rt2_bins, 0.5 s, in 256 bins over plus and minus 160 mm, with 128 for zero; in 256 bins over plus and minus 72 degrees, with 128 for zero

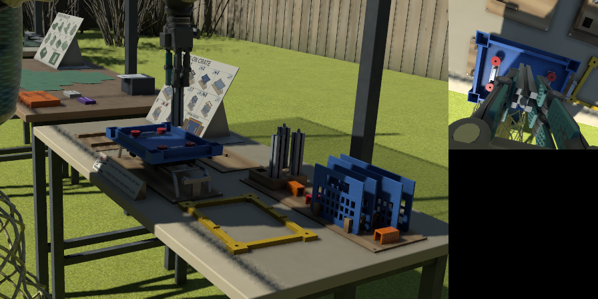R 617 -5 275, 2 -1 -100, 6 -100 1, 25. Base. Camera -112 -1554 562, 48 83 -27, 87 -49 5

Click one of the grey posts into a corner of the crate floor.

0 58 185 139 128 128 128 255 128 128 128
